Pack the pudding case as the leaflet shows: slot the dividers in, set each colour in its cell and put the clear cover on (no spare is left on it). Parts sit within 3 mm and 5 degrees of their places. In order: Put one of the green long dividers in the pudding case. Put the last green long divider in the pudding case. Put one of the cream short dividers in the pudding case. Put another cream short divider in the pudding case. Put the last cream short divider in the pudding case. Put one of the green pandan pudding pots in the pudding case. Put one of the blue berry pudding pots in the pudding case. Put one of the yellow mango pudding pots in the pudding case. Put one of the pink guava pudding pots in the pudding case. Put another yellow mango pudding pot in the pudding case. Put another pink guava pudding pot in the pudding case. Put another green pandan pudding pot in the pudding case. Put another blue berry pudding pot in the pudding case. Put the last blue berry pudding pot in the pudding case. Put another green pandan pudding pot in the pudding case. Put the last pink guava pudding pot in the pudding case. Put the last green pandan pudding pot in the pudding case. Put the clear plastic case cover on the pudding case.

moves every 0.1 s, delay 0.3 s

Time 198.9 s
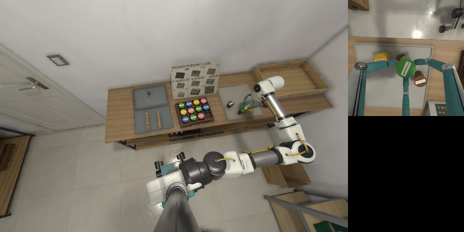C567 R641714360501600501407501536044t500472699i525514699m475514699e643646267

R424498490500536502500
R424498490500536501500
R424499490500536501500
R424499491500536501500
R425501491500536501500t500506499i493495498m507495498
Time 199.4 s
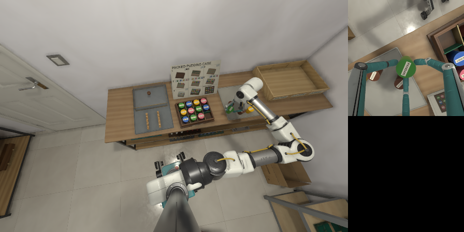C567 R611714356501600500435500576044t500472699i525514699m475514699e643647269

R431509491500533501500
R440519492500529501500
R459529494500520501500
R477535496
R491533497
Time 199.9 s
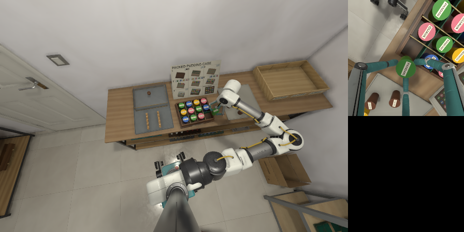C567 R582715353501600500478500598044t500472699i525514699m475514699e640650281

R498528498
R500517498
Rt500505499i494495499m506496499
R499502499
hold
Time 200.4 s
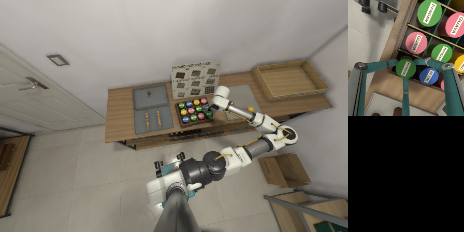C567 R574727352500600500491500600044t500472699i525514699m475514699e638653286

Ri494496498
hold
Rt500502499i497498499m503498499
Rt500501500i500500501m501500500
R500498499t500499500i501500500m499501500
R500497499t500498500i501501500m498501500
R500491499t500498500i502501500m498501500
R499480499t500497500i502501500m498501500
R494467497t500495500i505503500m495503500
R486456495
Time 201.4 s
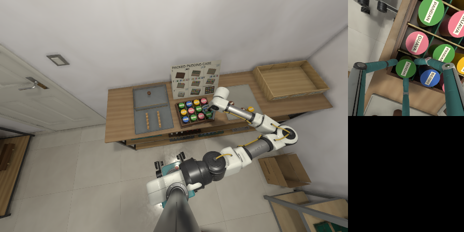C567 R574730352500600500491500600048t500470699i526515700m474515700e638653286

R471458492
R453471488
R438486485500499500500e480512542
R430495483e474513548
R427498482500499500500e469512551
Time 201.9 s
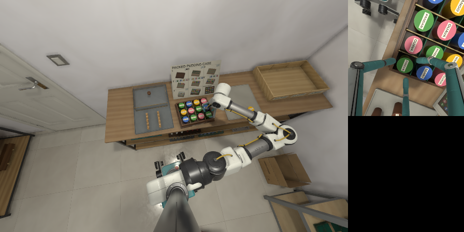C567 R571718351500600501491499600059t500464699i532518700m468518699e637653289

R427498481
R426499481499499500500
R426499482
R426499482500499500500
R426499482500499500500
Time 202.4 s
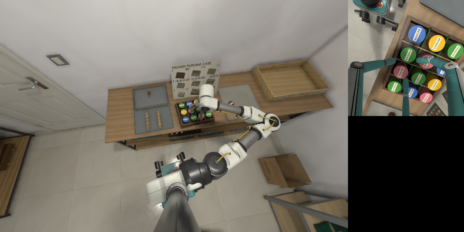C567 R545714345500600501490499600060t500464699i532518700m468518699e626658308

R426499481e440501545
R426499481500499501500e437492541
R426498483e436491536
R426499485500498501500e434487532
R426499492e433485527
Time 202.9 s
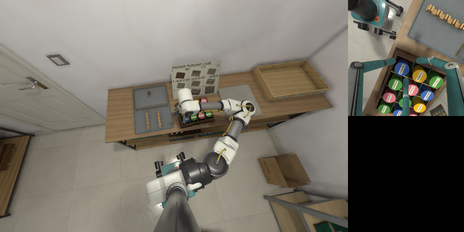C567 R515715338501600500489500599060t500464699i532518700m468518699e603663331

R426499500e433486522
R429499511501499500500
R432499523501498500500
R439499536
R447499548500498501500
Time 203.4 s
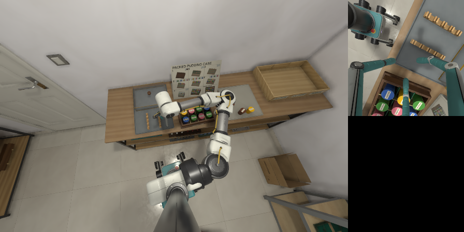C567 R486714334501600500487500599060t500464699i532518700m468518699e575657344

R458499557
R467499564501498501500
R474499568
R479498570e471495499
R482498571501499501500e468493498
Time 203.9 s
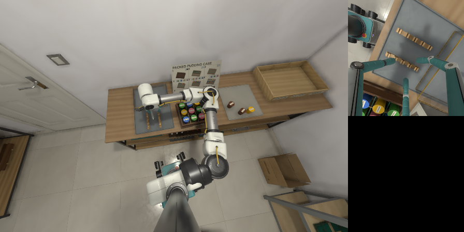C567 R463714348501600499485501599060t500464699i532518700m468518699e553656347

R483498572e464492496
R483499570501498501500
R483500568
R486503557
R490507542502499500500
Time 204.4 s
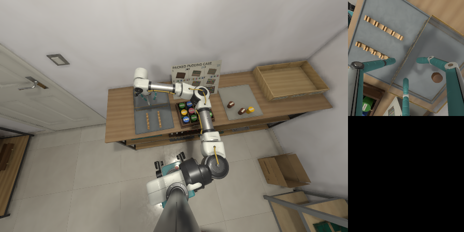C567 R454715377500600499483501599060t500464699i532518700m468518699e539655347

R494508525
R497506512
hold
hold
hold
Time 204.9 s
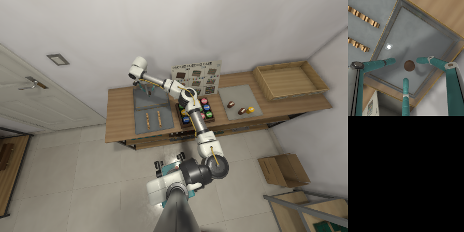C567 R449717399500600499482501598060t500464699i532518700m468518699e522653343

hold
hold
R500499498
R501499498
hold
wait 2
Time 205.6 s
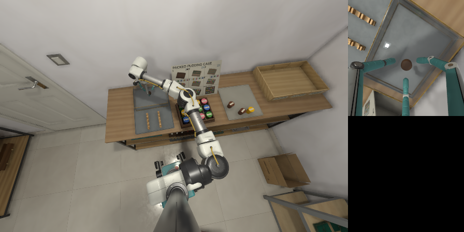C567 R449718400500600500481500598060t500464699i532518700m468518699e521654343

hold
R499508499t500504500i495498500m505498500
R498517500
R498523500t500504500i495498500m504498500
R499523499t500504500i496498500m504498500
R500515499t500502500i496498499m504498499
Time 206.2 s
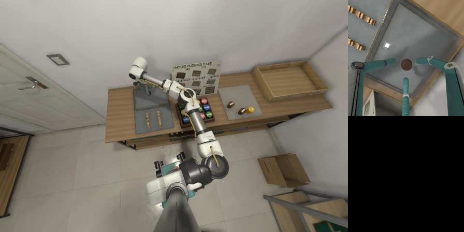C567 R449719400500600500481500598055t500466699i529517700m471517700e522654343

R500508498t500506499i491494498m509494498
Rt500501500i499499500m501499500
Rt500504499i496497499m505497499
Rt500498501i504503501m496503501
Ri504502501
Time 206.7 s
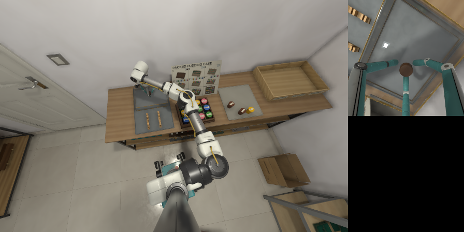C567 R449726401500600500481500598036t500473699i520512698m479512698e521658343

Rt500503501i498499501m502499501
Rt500510500i497498500m503498500
Rt500505500i496498500m504498500
Rt500505500i496498500m504498500
hold
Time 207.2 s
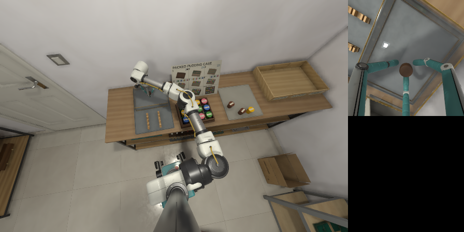C567 R449726401500600500481500598037t500475700i521512699m479512699e521658343

Rt500501500i499499500m501499500
Rt500510497i488493496m512492496
Rt500519493i478487491m523486491
R500494498
R500484498t500513496i485491494m516490494
R500469498t500511497i488493495m513492495e495482500
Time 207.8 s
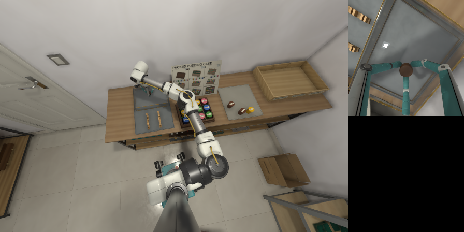C567 R449726401500600500481500598024t500482699i516509699m484510699e521658343

R500454497t500509497i489494496m511493496e495474499
R500449494t500508498i491495497m510494497
R501455491t500507498i492495497m509494497
R501468490m508494497
Rt500506498i493496497m508495497
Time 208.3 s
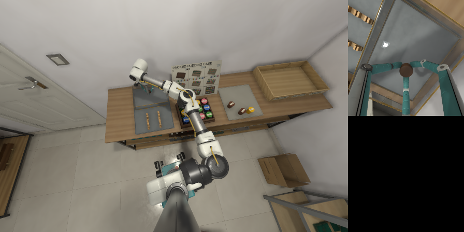C567 R449722400500600500481500598021t500484698i514508698m485509698e521654342

Ri494496498m507495498
Rt500505499
hold
R500496498m507495497
Ri494497498m506496497
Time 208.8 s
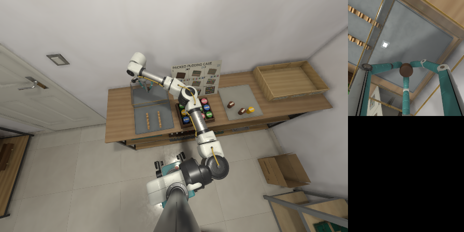C567 R449708398500600500481500598022t500483699i515509699m485509699e523649343

R500497498t500505499i495498499m505496498
R501495493t500504499i496498499m504496499
R503491483m504496498
R507489468t500503499i497497498m504497498
R511490452t500502499i498498499m503497499e537502509
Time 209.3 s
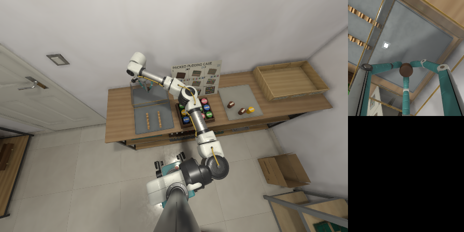C567 R449708398500600500481500598023t500483699i515509699m484510699e523649343

R515494440500500499500m503498499e544504508
R517496432t500504499i496498499m504497499e542505507
R520497429t500505499i495497498m506496498e542498505
R525497430499499499500t500505498e543492503
R533497434e545490501
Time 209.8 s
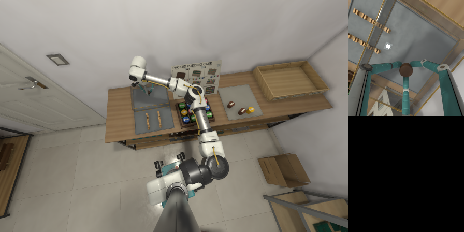C567 R452706386500600501481499598024t500482699i516509699m484510699e534649345

R542498439t500504499i496497499m505497498e550494499
R551498449i495497498m506496497e555499497
R560498460t500506499i493496498m508495497e562500493
R566497473t500506498m506495497
R570497485499499499500t500505498i494497498m505496498
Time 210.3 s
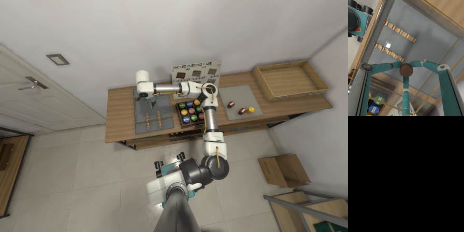C567 R463706359501600501480499598023t500483699i515509699m484510699e553647347

R571497495t500504498i496498498
R571498504t500503499m505497498
R571498510t500505499i495497498m506496498
R571497513t500508498i491495497m509494497
R571497514i490494496m510494496
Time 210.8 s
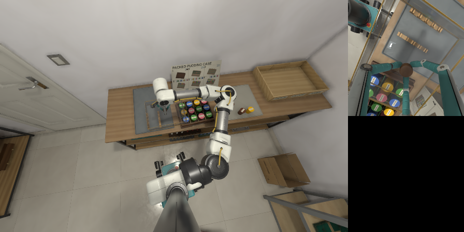C567 R489706350501600501480499598023t500483699i515509699m484509699e578649343

R571497514i491495497
R571497514t500506498i493495497m508494497e557502460
R571497515m508495497e552502459
R568499514i494496498m507495498e547503459
R563504513e539505462
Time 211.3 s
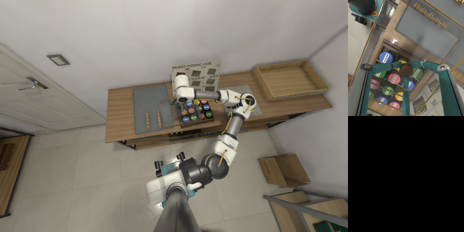C567 R517707355501600500479500598022t500483699i515508699m484509699e603651331

R549510510e530507469
R530516505e518506480
R513516502t500505499i494497498
Rm506495498
R500503499501499500500
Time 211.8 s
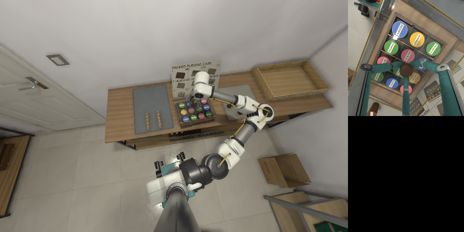C567 R543708361501600500480500598022t500483699i515508699m484509699e620652316

Rt500504499i495497499m505496498
Ri496498499
Rt500503499i497498499m504497498
Rm504498499
Rt500502499i498498499m503498499
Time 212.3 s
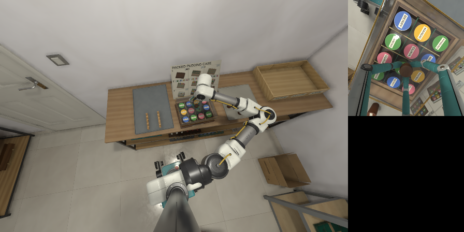C567 R547713362501600500479500598023t500483699i515509699m484509699e622653313

hold
R498496499
Rt500504499i496498498m505497498
Rt500505499i495497498m506496498
R499497498i494497498
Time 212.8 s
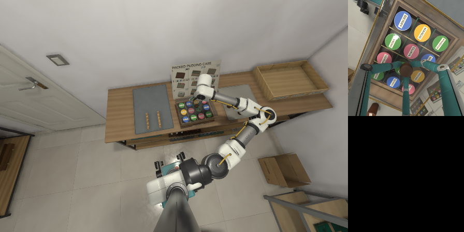C567 R547713362501600501479500598024t500482699i516509699m484510699e622653313

hold
Ri495498498m505496498
Rt500503499i497498499m504497498
R500499499
R500501499
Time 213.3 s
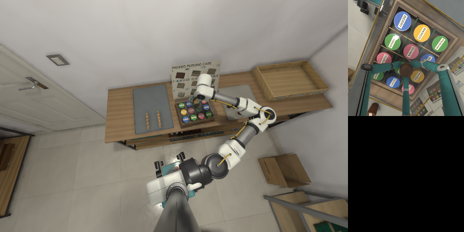C567 R546713362501600501479500598023t500483699i515509699m484510699e622653313

R500504499499500500500
R500505498i496498498
R499506498
R499505498t500504499
R499503498i495497498m505496498
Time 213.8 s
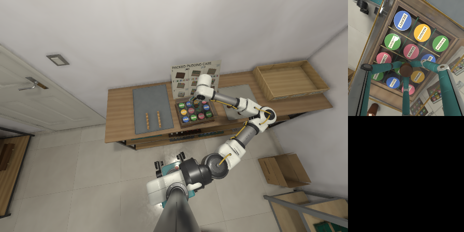C567 R547714362501600500479500598023t500482699i516509699m484510699e622654313

Rt500505498m506496497
hold
Rm506496498
Rt500506498i492495497m508494497
Rt500508497i490494496m511493496
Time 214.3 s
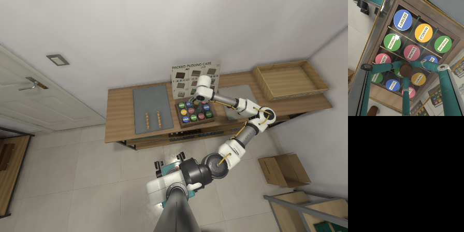C567 R547717362501600499479501598023t500483699i515509699m484509699e622654313

R499500499i489494496
R499505499
R499510499t500509498i489493496m512492496
R499513499i488493495m513491495
R500512498
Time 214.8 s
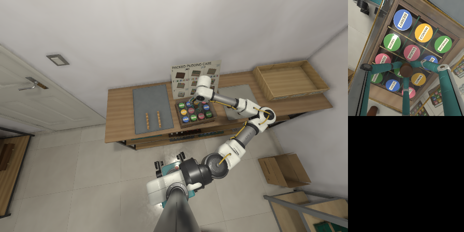C567 R547717362501600500479501598022t500483698i515508698m484509698e622655313

R500510498i489494496m512492496
R499506498t500508498i490495497m511493497
Rt500507498i491495497m510494497
R499499499t500506498i492496498m509494497
Rt500505498i493496498m507495497
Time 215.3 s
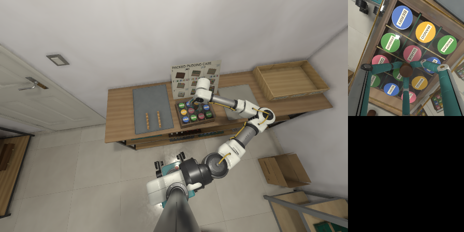C567 R547722362501600500479501598021t500483699i515508698m485509698e623656313

Ri494497498m506496497
Rt500504499i495498499m505496498
R500499499t500503499i497498499m504497499
R499498499t500501500i499499500m502499500
Rt500499500i501500500m500501500
R499497498t500499500i501501500m499501500
R499496498t500498500i502501500m498501500
R499488498t500498500i502501500m498501500
R500477498501500501500t500494500i505503500m495502500
R500463497t500489500i511506500m490506500
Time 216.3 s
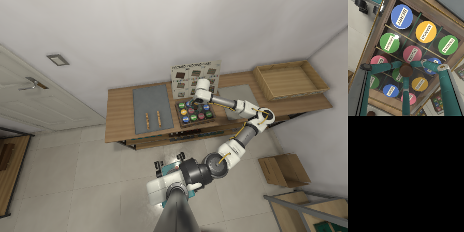C567 R547723362501600500479501598025t500481699i516509699m483510699e623657313

R501452493t500485500i515509500m486508500
R502445484t500485500i513508500m487507500
R504444476
R506448468m497502500
R507455465
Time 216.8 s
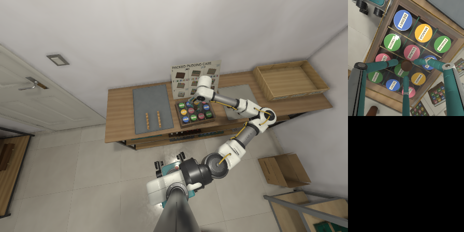C567 R547714362500600501479499598052t500468699i528516699m471517699e623654312

R506465469
R504475476
R502485485
hold
hold
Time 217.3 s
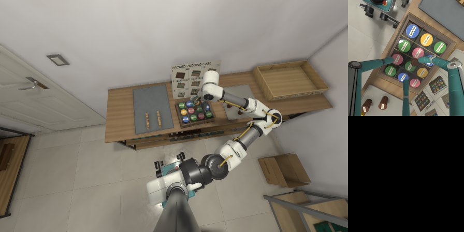C567 R549695351500600501479499598069t500459699i535520699m464521699e626649309

hold
hold
hold
hold
hold
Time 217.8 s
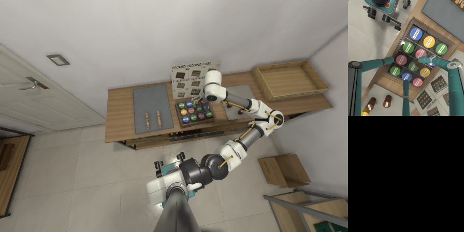C567 R550691347500600500479500598069t500459699i535520699m464521699e627649308

hold
hold
hold
hold
hold
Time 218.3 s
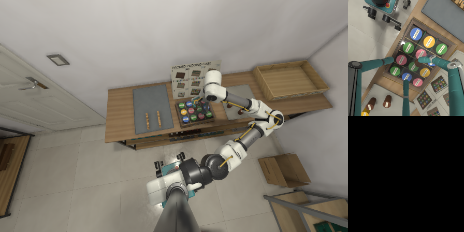C567 R550691347500600500479500598069t500459699i535520699m464521699e626649308

done
